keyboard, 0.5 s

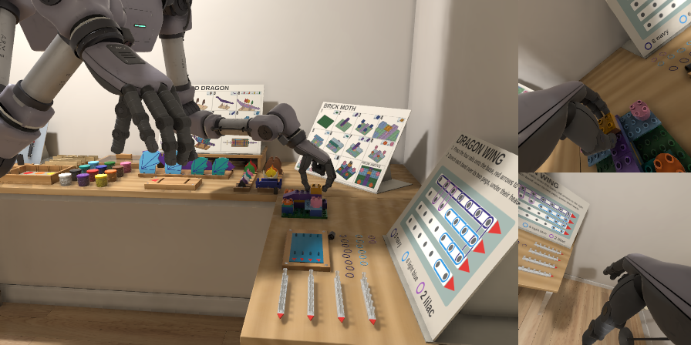R -144 106 549, 0 100 0, 88 0 -48, 96, tips 15 -12 123, 26 105 124, 5 106 125, -16 106 122, -40 102 103. L 164 343 1187, 1 100 0, -99 0 11, 33, tips 14 -22 124, 23 -71 125, 5 -71 125, -12 -43 56, -28 -40 51. Base. Camera 414, 0 25 97, 100 1 0

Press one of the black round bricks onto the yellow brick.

L> r11 z8 thumb 1 -1 0 ring 0 2 7 little 1 2 5
